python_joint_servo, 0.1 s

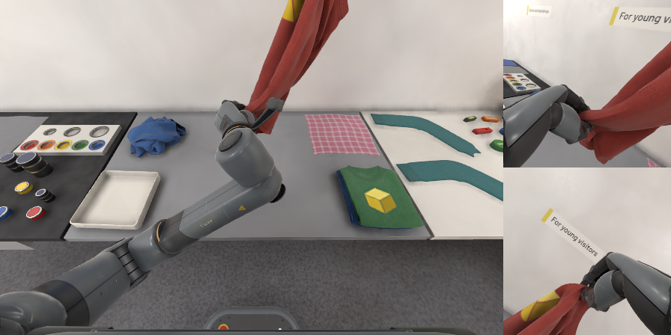R joints -21 140 57 111 79 -50 71, 584 -132 1334, 56 4 -83, 82 5 56, 0, tips 16 42 121, 25 59 126, 6 59 126, -13 52 122. L joints 30 15 -49 122 -32 -95 120, 554 7 1028, 74 -43 -52, -58 -80 -15, 0, tips 18 -43 121, 25 -59 124, 6 -59 124, -13 -53 121. Torso joints 583. Base. Head 0 50. Camera 127 0 1333, 64 0 -77, 0 -100 0
right.servo_j([-0.361, 2.442, 1.000, 1.943, 1.378, -0.878, 1.248])
right.gripper.move(0.000)
right.move_thumb(0.016, 0.042, 0.121)
right.move_index(0.025, 0.059, 0.126)
right.move_middle(0.006, 0.059, 0.126)
right.move_ring(-0.013, 0.052, 0.122)
left.servo_j([0.516, 0.267, -0.853, 2.128, -0.553, -1.659, 2.094])
left.gripper.move(0.000)
left.move_thumb(0.018, -0.043, 0.121)
left.move_index(0.025, -0.059, 0.124)
left.move_middle(0.006, -0.059, 0.124)
left.move_ring(-0.013, -0.053, 0.121)
torso.move(0.583)
base.move(0.000, 0.000, 0.000)
head.move(0.001, 0.872)

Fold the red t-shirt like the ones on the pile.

right.servo_j([-0.355, 2.414, 1.002, 1.964, 1.445, -0.917, 1.201])
right.move_thumb(0.021, 0.070, 0.107)
right.move_index(0.023, 0.035, 0.115)
right.move_middle(0.006, 0.046, 0.120)
right.move_ring(-0.013, 0.050, 0.121)
left.servo_j([0.509, 0.330, -0.788, 2.227, -0.431, -1.688, 1.936])
left.move_thumb(0.022, -0.069, 0.107)
left.move_index(0.023, -0.040, 0.116)
left.move_middle(0.006, -0.048, 0.120)
torso.move(0.584)
